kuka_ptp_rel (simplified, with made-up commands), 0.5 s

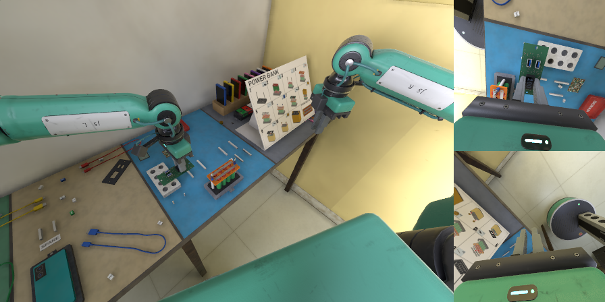R joints 103 83 -88 120 -81 102 -43, 437 -438 212, 0 0 -100, -99 14 0, 11. L joints 101 19 -102 105 -82 80 18, 504 -2 125, 0 1 -100, 92 39 1, 17. Torso joints 590. Base. Camera 130 -29 559, 65 -23 -73, -33 -94 0

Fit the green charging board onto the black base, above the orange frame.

R: PTP_REL {A1 0.02, A2 -0.04, A3 0.01, A4 0.03, A5 0.01, A6 0.02, A7 0.07}
L: PTP_REL {A1 -0.04, A2 -15.23, A3 3.33, A4 -10.91, A5 2.37, A6 2.06, A7 3.54}
L: GRIP(0.0)
